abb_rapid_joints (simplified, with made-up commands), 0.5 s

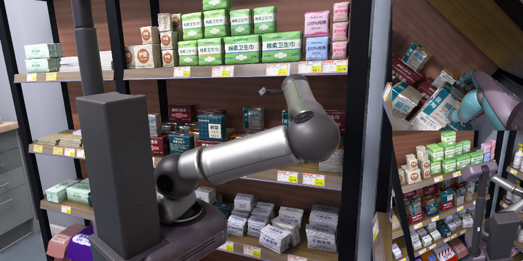R joints 70 69 105 102 -83 34 17, 625 1 1082, 45 21 -87, 77 40 50, 70, tips 15 5 125, 21 89 125, 4 89 125, -13 90 121, -27 89 109. Torso joints 607. Base. Camera -391 -607 1330, 64 73 -25, 74 -67 -7
MoveAbsJ [70.0,68.7,105.0,101.9,-83.4,33.9,17.4], v10, fine, tool0;
g_MoveTo 69.6;
Set_thumb [15.2,4.6,124.5];
Set_index [20.9,88.9,125.5];
Set_middle [4.1,89.4,125.2];
Set_ring [-12.7,89.8,121.4];
Set_little [-27.1,89.0,109.2];
Set_torso [607.0];
Set_base [0.0,0.0,0.0];

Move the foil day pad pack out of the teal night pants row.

MoveAbsJ [75.8,58.7,101.7,105.6,-99.9,35.3,29.0], v150, fine, tool0;
g_MoveTo 69.2;
Set_thumb [15.1,4.2,124.5];
Set_index [20.9,88.7,125.5];
Set_middle [4.0,89.6,125.2];
Set_ring [-12.8,89.6,121.4];
Set_little [-27.9,91.8,108.1];
Set_base [0.0,-0.1,0.0];
